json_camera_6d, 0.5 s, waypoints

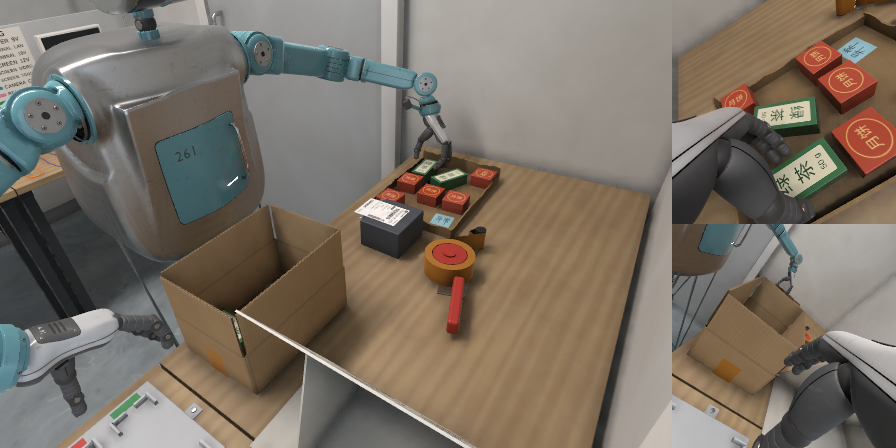R -274 187 534, 17 71 68, 66 -60 46, 96, tips 15 -12 123, 21 106 124, 4 106 125. L 279 -195 1282, -29 79 53, -81 -51 30, 54, tips 15 -12 124, 21 -81 125, 4 -81 125. Base. Camera 645, -6 -82 -57
{"right": {"position": [-0.274, 0.187, 0.534], "rotation": [-0.731, -0.368, 0.575, 0.660, -0.596, 0.457], "gripper": 0.096, "thumb": [0.015, -0.012, 0.123], "index": [0.021, 0.106, 0.124], "middle": [0.004, 0.106, 0.125]}, "left": {"position": [0.279, -0.195, 1.282], "rotation": [-0.510, 0.342, -0.789, -0.808, -0.506, 0.303], "gripper": 0.054, "thumb": [0.015, -0.012, 0.124], "index": [0.021, -0.081, 0.125], "middle": [0.004, -0.081, 0.125]}, "base": [0.000, 0.000, 0.000]}

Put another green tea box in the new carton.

{"right": {"position": [-0.274, 0.187, 0.535], "rotation": [-0.731, -0.368, 0.575, 0.660, -0.596, 0.457], "gripper": 0.096, "thumb": [0.015, -0.013, 0.123], "index": [0.021, 0.106, 0.124], "middle": [0.004, 0.106, 0.125]}, "left": {"position": [0.281, -0.174, 1.297], "rotation": [-0.511, 0.344, -0.788, -0.808, -0.504, 0.304], "gripper": 0.053, "thumb": [0.015, -0.014, 0.124], "index": [0.021, -0.079, 0.125], "middle": [0.004, -0.080, 0.125]}, "base": [0.000, 0.000, 0.000]}
